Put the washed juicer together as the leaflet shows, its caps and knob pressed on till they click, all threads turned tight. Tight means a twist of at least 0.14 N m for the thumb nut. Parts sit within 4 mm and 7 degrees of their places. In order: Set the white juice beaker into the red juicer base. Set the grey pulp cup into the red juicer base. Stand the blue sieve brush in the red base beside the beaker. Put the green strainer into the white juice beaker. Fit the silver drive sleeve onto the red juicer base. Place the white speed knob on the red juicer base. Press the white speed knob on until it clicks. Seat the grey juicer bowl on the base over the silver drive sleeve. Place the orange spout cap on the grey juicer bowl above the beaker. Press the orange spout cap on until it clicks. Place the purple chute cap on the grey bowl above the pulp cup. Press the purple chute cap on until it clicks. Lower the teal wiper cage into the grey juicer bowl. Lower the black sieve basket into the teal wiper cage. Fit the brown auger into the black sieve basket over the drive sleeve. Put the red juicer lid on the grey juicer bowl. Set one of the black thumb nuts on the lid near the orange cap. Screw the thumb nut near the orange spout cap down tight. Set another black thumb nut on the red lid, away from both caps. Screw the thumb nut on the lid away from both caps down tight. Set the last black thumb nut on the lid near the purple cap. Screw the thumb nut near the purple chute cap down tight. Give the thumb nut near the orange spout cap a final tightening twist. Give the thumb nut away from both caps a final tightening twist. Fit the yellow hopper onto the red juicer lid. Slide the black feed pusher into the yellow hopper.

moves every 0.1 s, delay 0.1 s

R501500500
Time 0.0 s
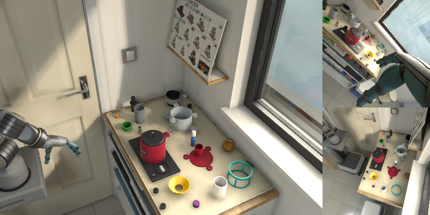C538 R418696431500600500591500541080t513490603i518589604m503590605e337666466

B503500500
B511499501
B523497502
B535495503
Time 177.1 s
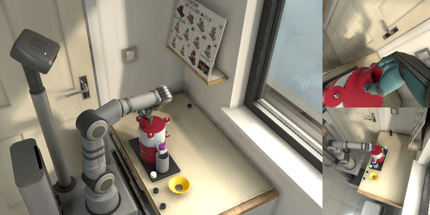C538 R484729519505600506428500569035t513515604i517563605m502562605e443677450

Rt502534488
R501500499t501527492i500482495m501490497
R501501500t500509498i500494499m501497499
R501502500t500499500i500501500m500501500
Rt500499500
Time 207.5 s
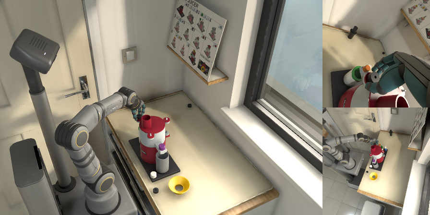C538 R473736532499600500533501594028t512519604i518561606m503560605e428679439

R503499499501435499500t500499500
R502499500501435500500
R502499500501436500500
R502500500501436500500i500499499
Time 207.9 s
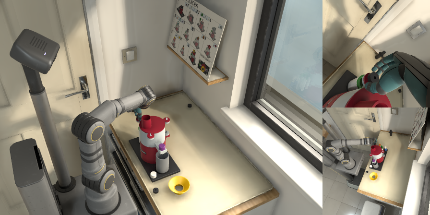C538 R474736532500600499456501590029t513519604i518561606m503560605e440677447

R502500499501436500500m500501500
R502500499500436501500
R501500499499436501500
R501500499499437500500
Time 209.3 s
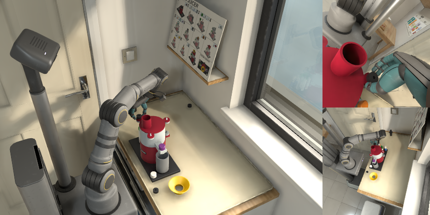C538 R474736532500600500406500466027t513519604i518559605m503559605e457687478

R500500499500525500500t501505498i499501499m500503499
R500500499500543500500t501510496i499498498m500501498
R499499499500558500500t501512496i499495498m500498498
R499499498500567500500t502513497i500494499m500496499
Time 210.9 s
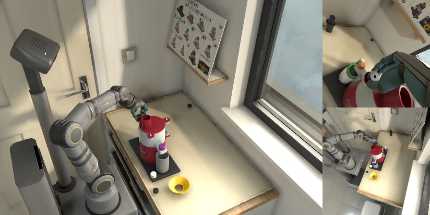C538 R474736532499600500572501569019t511525604i517557605m504556605e421680444

R501499500500554499500
R501499500500547499500e519499533
R500499500500536499500
R500499500500521500500
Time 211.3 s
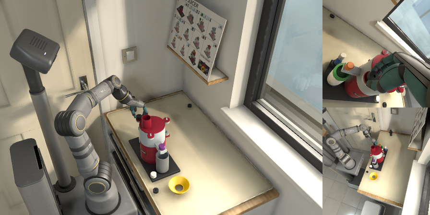C538 R474736533500600500600500495019t513525604i518557605m503555605e424680457

hold
hold
hold
R500499500500499500500t501508498i499492498m500496499
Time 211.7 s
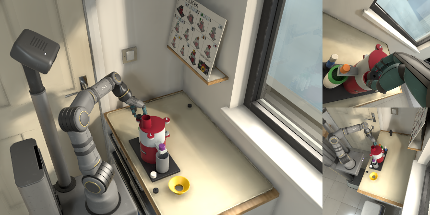C538 R474736533500600500597500476018t513525604i518557605m503555605e424681462

R500499499500496500500t500503499i500497499m500499499
R500499499500487500500t500499500i500501500m500501500
R500500499500475500500t500499500i500501500m500501500
R500500499500459500500t500498500i500502500m500502500
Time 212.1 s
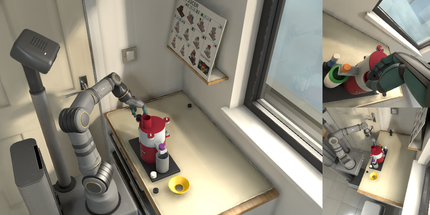C538 R474736533500600500599500485021t513524604i518558605m503557605e425680460

R500500499500446501500t500497500i500502500m500503500
R501499499500439501500i500502500
R501498499501437500500i500501500m500502500
R502498499501437500500
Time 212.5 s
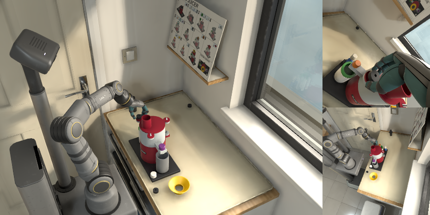C538 R473736533499600499587501548026t513521604i518561605m503560605e422680448

R502499499501437500500i500499500
R503500499500436500500m500499500
R503500499500436499500t500499500
R503500499501436499500t500498500
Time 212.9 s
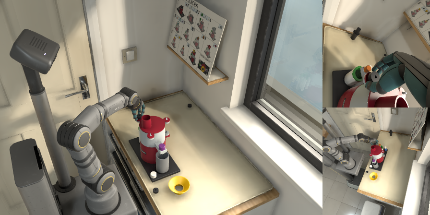C538 R473736532499600499528501596027t513521604i518560605m503560605e430679439

R502499500501436500500m501500500
R502499500501436500500
R502499500501436500500
R502500499501436500500
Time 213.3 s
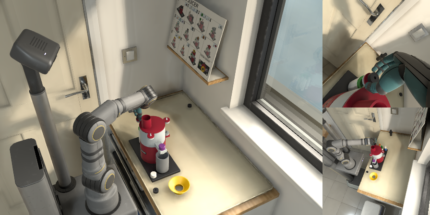C538 R474736532500600499451501587028t513519604i518560605m504560605e441677447

R502500499500436500500
R502500499500436501500
R501500499500436501500
R501500499500436501500
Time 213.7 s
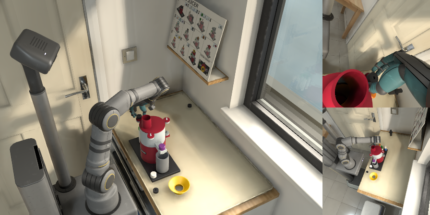C538 R474736532501600500407501536028t513519604i518560605m504560605e450680466

R501500499500440500500
R501500499500459500500
R501500499499480500500
hold
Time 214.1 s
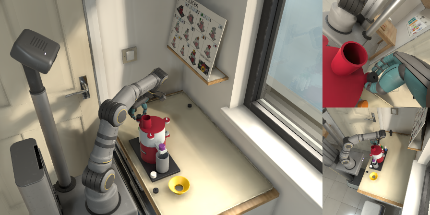C538 R474736532500600500407500463028t513519604i518560605m504560605e456687478

hold
hold
R501499499501501500500t500505500i500494500m500494500
R500499499501504500500t500510500i500489500m500489500
R500499499500513500500t500503500i500498500m500499500
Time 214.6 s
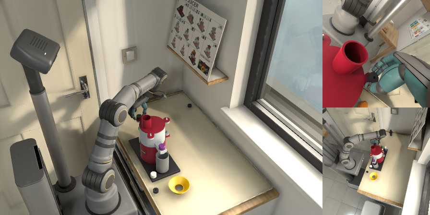C538 R474736532500600499408500461028t513519604i518560605m504560605e456687479

R500500499500525500500t500506499i500498499m500501499
R500500499500541500500t501512496i499496497m500500498
R499500499500553500500t502513496
R499499499500561500500t503514496i499492498m500496499
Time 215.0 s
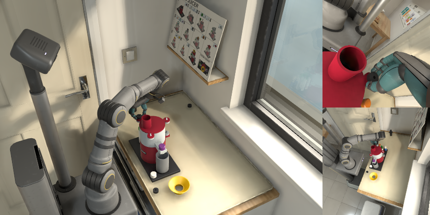C538 R474736532500600500402500480021t512522605i518555605m504556605e455685475

R498499499501564500500t503513497m500496499
R498499499501565500500
R499499500501565500500
R499499500501564501500
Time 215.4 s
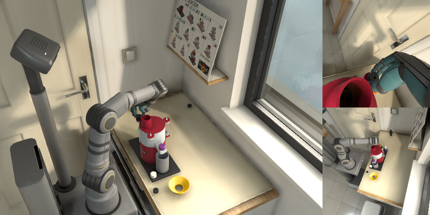C538 R474736532501600500420501560019t512523604i518554605m504555604e447679459

R499499500501564500500
R499499500500564500500
R500499500500565500500
R500499500501564500500
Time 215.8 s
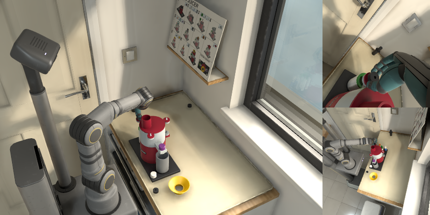C538 R474736532500600499487501599019t511523604i518555605m503555605e437678443

R500499500501564499500
R500499501501564499500
R500499501500565499500
R500500501500565499500
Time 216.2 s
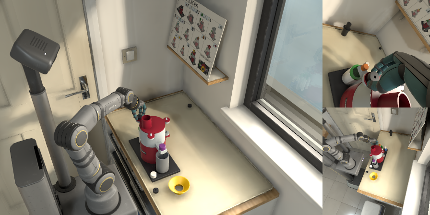C538 R474736532499600500561501579019t511524604i518555605m503556605e426679440

R501500501499564499500
R501500500500557499500t505511497i500491497m500494498
R500500500500550499500
R500499499500543499500e576497525
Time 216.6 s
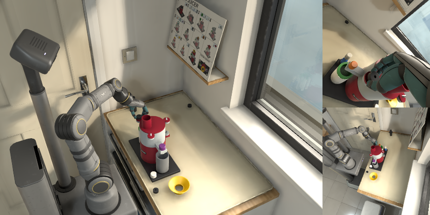C538 R474736533499600499599501514019t512524604i518556605m503556605e426679452

R501498500501529500500
hold
R500499500500504499500
Rt500511497
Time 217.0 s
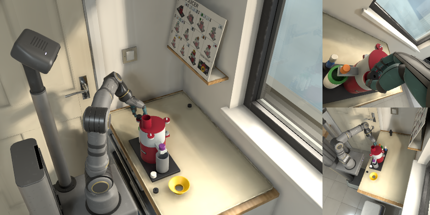C538 R474736533500600500597501475018t514524604i518556605m503555605e446678459

hold
Rt500508498i499493498m500497499
R500499500500499501500t500503500i500497500m500499500
R500499499500496501500t501499500i500501500m500501500
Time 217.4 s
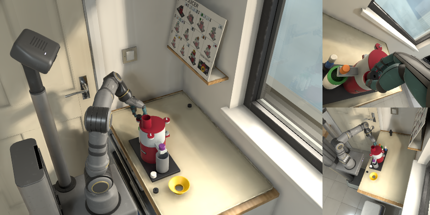C538 R474736533500600500597500474019t514524604i518556605m503555605e446678459

R500499499500487501500t501499500i500501500m500501500
R500500499500476500500t501498500i500502500m500502500
R500501499500459500500t500497500i500502500m500502500
R500499499500446500500m500502500
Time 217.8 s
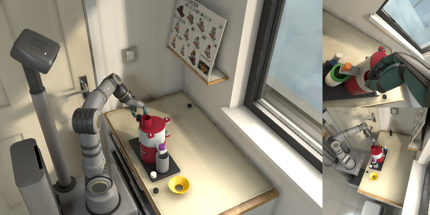C538 R474736533499600499600501493023t515523604i518559606m503557605e437678456

R501497499501438500500m500502500
R502497499501435500500
R502498500501434500500i500500499
R502499499501435500500
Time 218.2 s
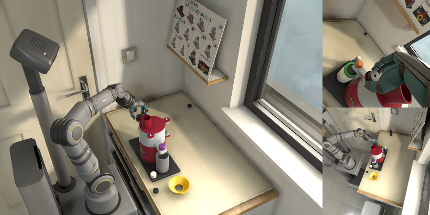C538 R473736532499600499583501555027t515521604i519560606m503560605e423680444

R503500499501435500500i500499500
R503501499500435500500t500499500
R503500500501434499500t499499500
R502500500501434500500
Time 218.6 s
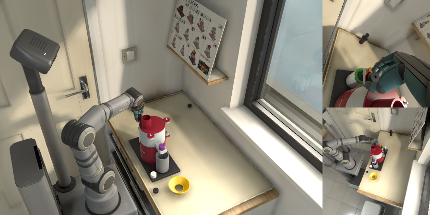C538 R473736532499600499508501600027t515520604i519560605m503560605e434678439

R502499500501434500500t499499500i499500500
R502499499501434500500t499499500i499501500
R502500499501435500500t499499500m501500500
R502500499501435500500
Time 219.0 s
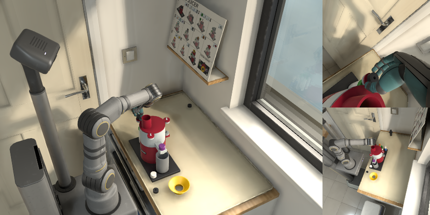C538 R474736532500600500433501574028t514519604i518560605m503560605e444677453

R502500499500435500500
R501500499500434501500
R501500499499434501500
R501500499499439501500
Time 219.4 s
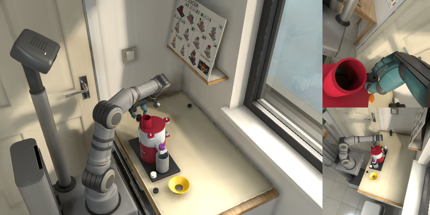C538 R474736532500600500400500502028t513519604i518560605m504560605e453682471

R501500499500458500500
R501499499500479500500
hold
hold
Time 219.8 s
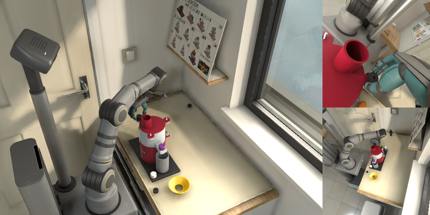C538 R474736532500600500411500455028t513519604i518560605m504560605e456687480

R500500500
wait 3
R501500499
hold
hold
R500500499500501500500t499505500i500494500m500495500
R500500499500504500500t499511500i500489500m500489500
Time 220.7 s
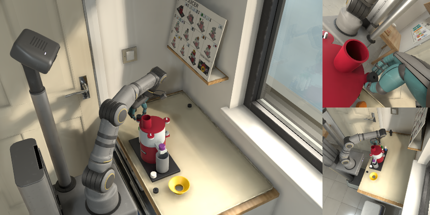C538 R474736532500600500411500455028t513519604i518560605m504560605e456688480

R500499499500513500500t500503500i500498500m500499500
R500499499500525500500t501506498i500499499m500501499
R500500499500541500500t501512496i500497497m500502498
R500500499500553500500t501513496i500495498m500499499
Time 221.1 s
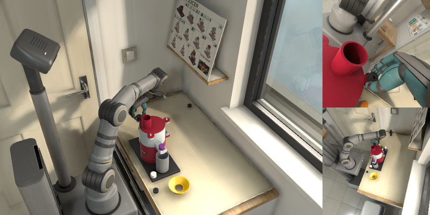C538 R474736532500600500405500469022t512521605i518556605m504556605e456686478

R499499498501561500500t502514496i500493498m500496499
R498499499501564500500t503513497
R498499499501565500500
R498499499500565501500m500498500
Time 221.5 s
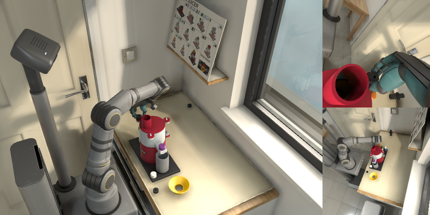C538 R474736532501600500407501537019t511523604i518554604m504555604e451680465

R498499500500565501500t504513497
R498499500500564500500
R499499500501564500500t505513497m500498499
R499499500501564499500
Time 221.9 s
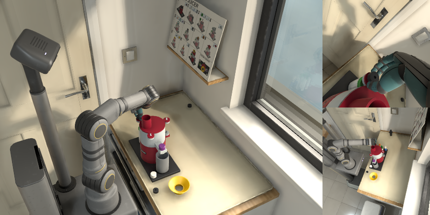C538 R474736532500600499462501593019t510523604i518554604m504555605e441677448

R499499500501565499500
R499499501501565499500
R499499501501564499500t506511497i499492498m500496499e470504507
R500499501500564499500
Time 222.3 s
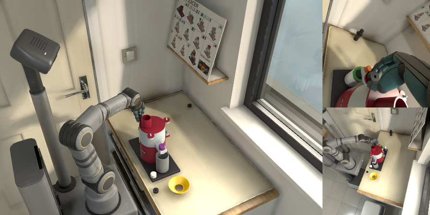C538 R474736532499600499540501592019t510525604i518556605m503556605e430679439

R500499501500565499500
R500500501500565499500
R500500501500563499500
R500500500500559499500
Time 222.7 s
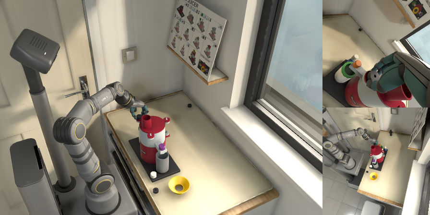C538 R474736533499600499589501545019t512525604i518557605m503556605e425679447

R501498500501543499500t503509497i499490497
R501498500501523499500
hold
R500499500500502500500
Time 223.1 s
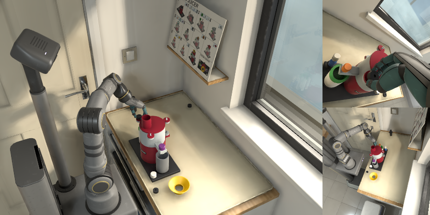C538 R474736533500600500598500481019t513524604i518557605m503556605e442678457

hold
hold
R500499500500499500500t501508498i500492498
R500499500500496500500t500503499i500496499m500499499
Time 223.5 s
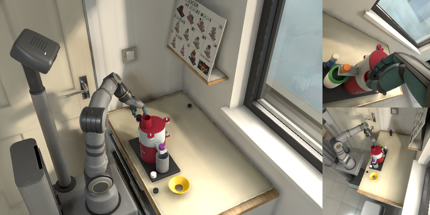C538 R474736533500600500598500479019t514525604i518557605m503556605e443678458

R500499500500487501500t500499500i500501500m500501500
R500499499500475501500t500499500
R500500499500458501500t500498500i500502500m500502500
R500499499500446500500t500498500m500502500
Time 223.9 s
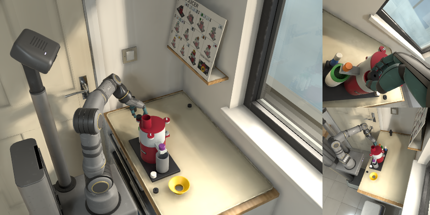C538 R474737533499600500600501493021t513523604i518559605m503557605e435678455

R500498500501438500500i500501500m500502500
R501498500501435500500
R502498499501434500500
R502499499501435499500
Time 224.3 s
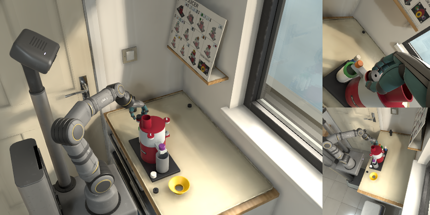C538 R473736533499600499580501560026t513522604i518561605m503560605e423679443

R503500499501435499500i500498500
R503500500500435500500
R503500500500434500500
R502500500501434500500t500499500
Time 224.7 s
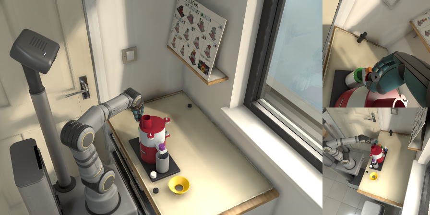C538 R473736532500600499522501597025t513522604i518560605m503560605e435678439

R502500499501434500500t500498500i500501500
R502499499501434500500
R502499499500434500500
R502500500500435501500m500501500
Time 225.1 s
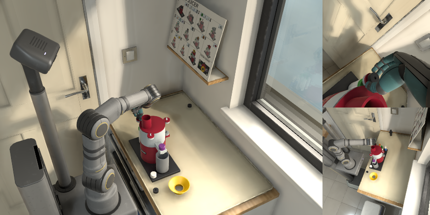C538 R474736532501600499436501577026t513520604i518559605m503559605e445677454

R502500499500435501500
R501500499500435501500
R501500499500435500500
R501500499500438500500t500499500
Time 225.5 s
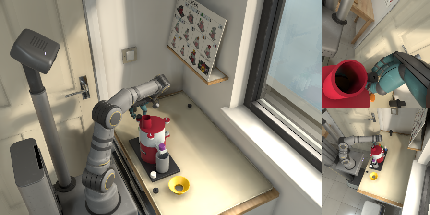C538 R474736532500600500400500507028t513520604i518560605m503560605e453683472

R501500500500457501500
hold
hold
Rt500500501
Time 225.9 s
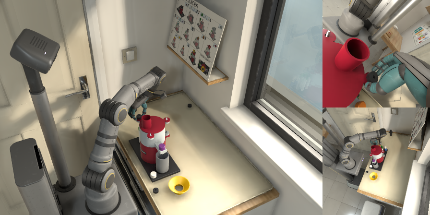C538 R474736533500600500413500451028t513519604i518560605m503560605e456688481

hold
Rt500501500i500498500m501498500
R500499499500501500500t500507500i500492500m501493500
R500499499500504500500t500509500i500491500m500491501
R500499498500513500500t500504499i500499499m500501500
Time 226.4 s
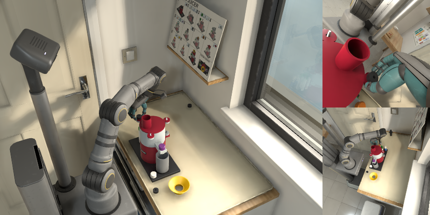C538 R474736532500600500413500451025t513520604i518558605m504558605e456688481

R500500498500524500500t500509497i500499498m500502499
R500500498500541500500t501514496i499496498m500502499
R499500499500554500500t502513497m500499499
R498499499500563500500t503513497i499493499m500497500
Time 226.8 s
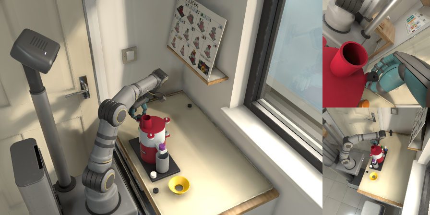C538 R474736532500600500405500468022t512522604i518555604m504557605e455686477

R498499499500566500500
R498499499500566500500
R498499500501566500500m500499499
R498499500501566500500
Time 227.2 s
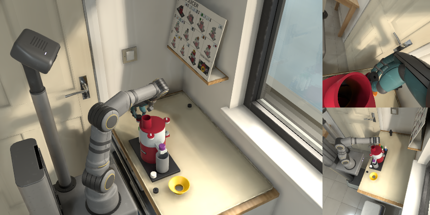C538 R474736532501600499414501551019t511523604i517555605m503555605e449679462

R498499500501567500500
R499499500500567500500t505513497
R499499501501566500500
R499499501501565500500t506514497i500492498m500496500
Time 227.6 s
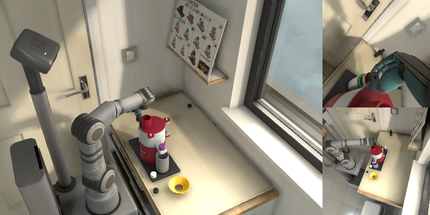C538 R474736532500600499479501598019t511523604i517555605m503556604e439677444

R499499501501564499500e469505492
R499499501501564499500
R499500501501565499500
R500500501500566499500t505512497i499490497m500495498
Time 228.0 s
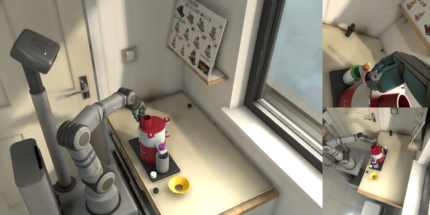C538 R474736532499600499555501583019t512525604i518556605m503556605e428679439

R500501501500566499500
R500501501500566499500
R500500501500564499500
R501499501501546499500
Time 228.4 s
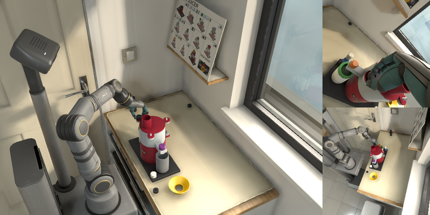C538 R474737533499600499599501517018t513525604i517557605m503556605e428678451

R501498500501524499500
hold
R500499499500502500500t502509497i500490497m501497498
Rt502510497i500489497
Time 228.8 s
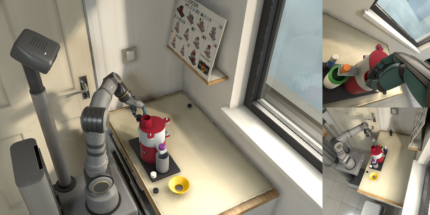C538 R474736533501600500597500477018t514525605i517557605m503555605e444678458

Rt501511497m501496499
Rt501509497i500491498m500497499
R500499500500499500500t500504499i500497499m500499500
R500499500500497500500t500499500i500501500m500501500
R500500500500488501500t500499500i499501500m500501500
